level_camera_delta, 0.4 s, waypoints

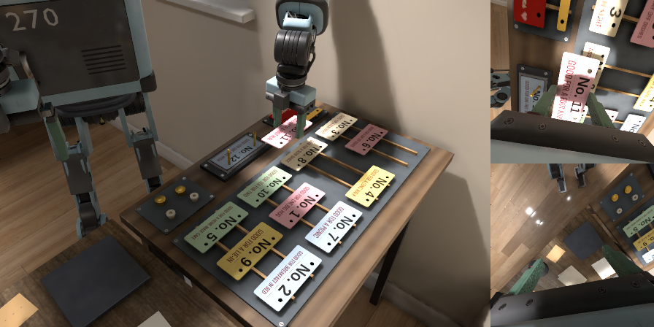R -358 372 461, 0 100 0, 95 0 32, 110. L 99 539 777, 1 100 0, 75 -1 -66, 57. Base. Camera 627, -1 64 77, 100 2 0

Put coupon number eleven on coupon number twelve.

L373511502500500500494 B500500500
